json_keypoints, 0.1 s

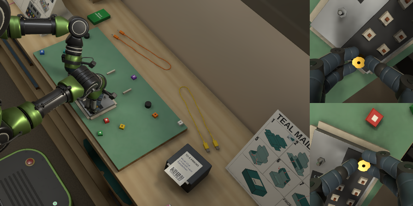R 404 -129 58, -1 0 -100, -87 -49 1, 7, tips 0 -13 144, 12 9 146, -12 14 147. L 398 20 58, 0 0 -100, -76 -65 0, 7, tips 0 12 145, 12 -12 146, -12 -13 146. Base. Camera -7 -851 1215, 42 42 -80, 80 -60 10
{"right": {"points": [404.3, -128.9, 178.4, 415.3, -122.3, 58.3, 391.7, -135.6, 58.5], "thumb": [0.0, -12.6, 144.2], "index": [11.5, 9.3, 145.9], "middle": [-11.5, 13.7, 146.5]}, "left": {"points": [398.2, 20.3, 177.6, 387.8, 11.2, 57.6, 408.7, 29.1, 57.6], "thumb": [0.0, 12.1, 144.7], "index": [11.5, -11.9, 146.2], "middle": [-11.5, -13.1, 146.0]}, "base": [0.0, 0.0, 0.000]}

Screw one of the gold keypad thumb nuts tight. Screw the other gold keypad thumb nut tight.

{"right": {"points": [404.1, -128.2, 178.6, 415.5, -118.2, 58.5, 390.9, -138.4, 58.8], "thumb": [0.0, -15.6, 144.2], "index": [11.5, 12.3, 145.9], "middle": [-11.5, 16.7, 146.5]}, "left": {"points": [399.2, 19.9, 178.1, 389.4, 7.3, 58.1, 408.9, 32.4, 58.1], "thumb": [0.0, 15.1, 144.7], "index": [11.5, -13.9, 146.2], "middle": [-11.5, -16.0, 146.0]}}
